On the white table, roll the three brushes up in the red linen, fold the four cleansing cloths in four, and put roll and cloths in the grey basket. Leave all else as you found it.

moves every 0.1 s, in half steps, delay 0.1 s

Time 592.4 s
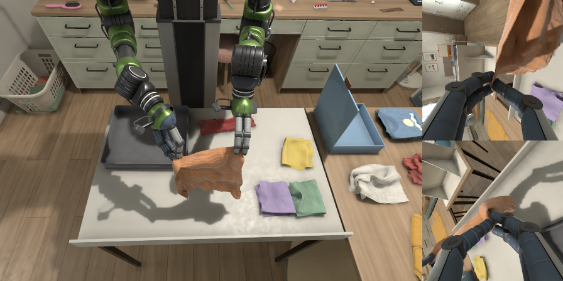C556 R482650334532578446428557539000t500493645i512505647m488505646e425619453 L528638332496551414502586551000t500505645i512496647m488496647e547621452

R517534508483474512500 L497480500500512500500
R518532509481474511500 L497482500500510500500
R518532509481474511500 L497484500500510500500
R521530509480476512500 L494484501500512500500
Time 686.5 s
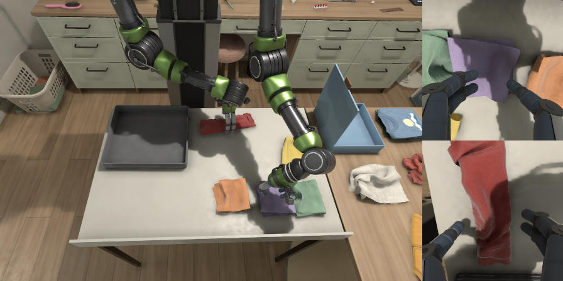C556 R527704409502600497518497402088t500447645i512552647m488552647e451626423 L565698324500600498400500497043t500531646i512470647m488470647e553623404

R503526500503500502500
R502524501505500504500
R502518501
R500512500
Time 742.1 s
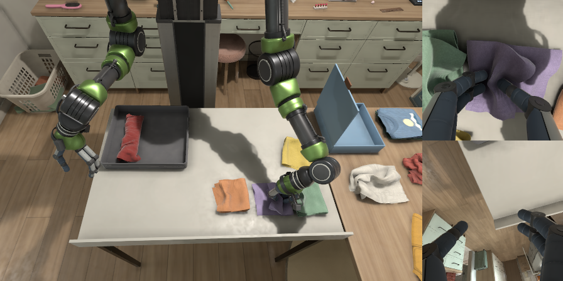C556 R403674332501591458598491484077t500452645i512546646m488546646e434628438 L574709323501600499400500497013t500514646i512484647m488483647e559619397

L496504505502500501500t500494499i500507499m500506500
Lt500493499i500502499m500506500
Lt500494499m500506499
Lt500494499m500506499
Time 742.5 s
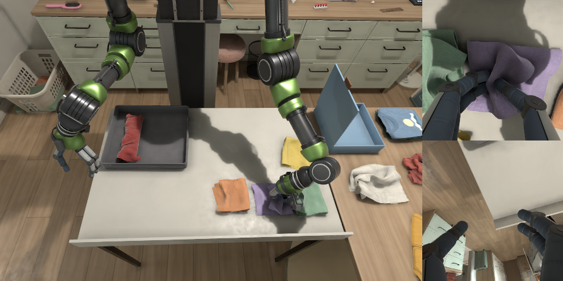C556 R403674332501591458598491484077t500452645i512546646m488546646e434628438 L574709323500600500400500497006t500509646i512487647m488486647e559619397

Lt500498499i500502499m500502499
Lt500493497i500507498m500506498
Lt500488494i500512496m500510496
Lt500485492i500514495m500513495
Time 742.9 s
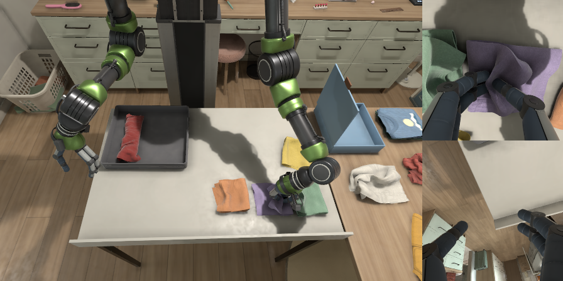C556 R403674332501591458598491484077t500452645i512546646m488546646e434628438 L574709323500600500400500497003t500508646i512488647m488488647e559619396

hold
L499504504
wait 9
L499496504
L498492506
L495482506
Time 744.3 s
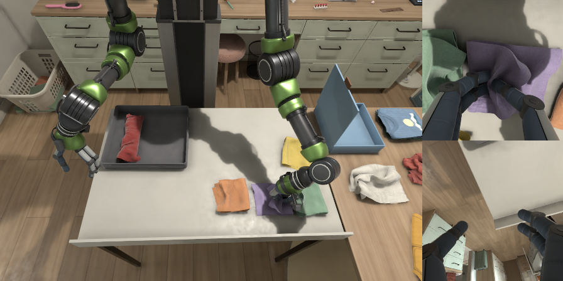C556 R403674332501591458598491484077t500452645i512546646m488546646e434628438 L574709323500600500400500497000t500506645i512489646m488489646e559619397

L493474505
L488468503
L483470502
L479474501
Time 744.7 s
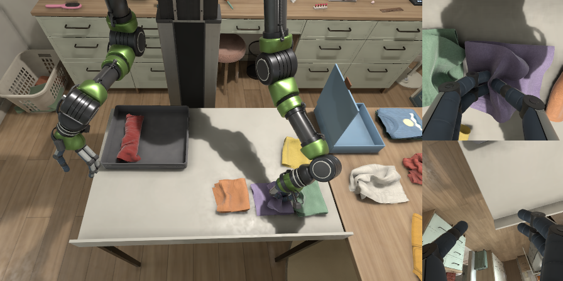C556 R403674332501591458598491484077t500452645i512546646m488546646e434628438 L572705324500600500400500497000t500506645i512489646m488490646e557621399

L478480498
L480486499
L484490500
hold
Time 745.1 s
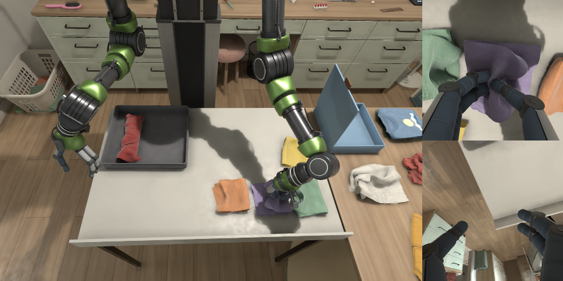C556 R403674332501591458598491484077t500452645i512546646m488546646e434628438 L569702323500600500400500497000t500506645i512489646m488490646e556622401

L496496502
hold
hold
L494502501
L490506500
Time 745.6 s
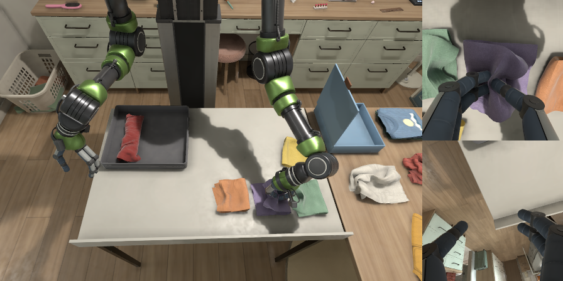C556 R403674332501591458598491484077t500452645i512546646m488546646e434628438 L568702323500600500400500497000t500506645i512489646m488490646e556622401

L486514502
L486520502500502497500
L490524503
L494524501
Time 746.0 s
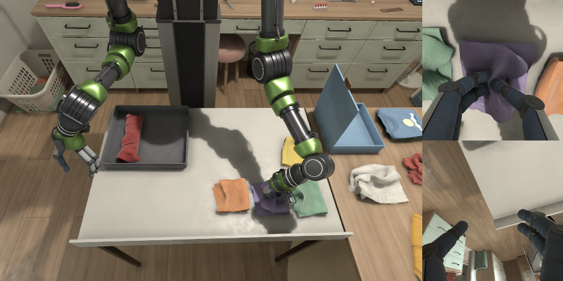C556 R403674332501591458598491484077t500452645i512546646m488546646e434628438 L567704323501600500400501498000t500506645i512489646m488490646e555622401

L499520502
L499514502
L499508502
hold
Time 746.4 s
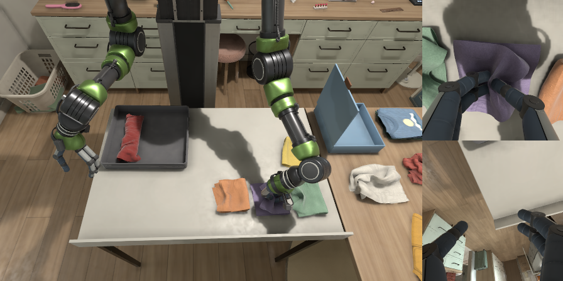C556 R403674332501591458598491484077t500452645i512546646m488546646e434628438 L566708323501600500400501498000t500506645i512489646m488490646e555621399

hold
hold
L500500503498498499500
L502504501
L502510501
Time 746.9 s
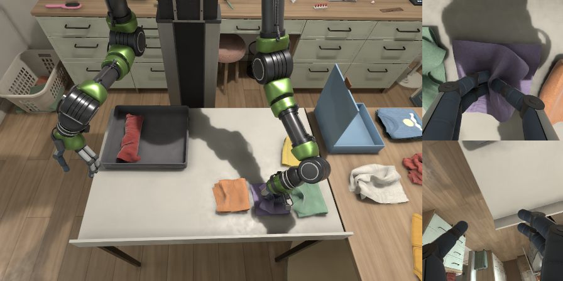C556 R403674332501591458598491484077t500452645i512546646m488546646e434628438 L566708323501600500400501498000t500506645i512489646m488490646e555621400

L502510501500498497500
L500508503
L500504503
L500502503
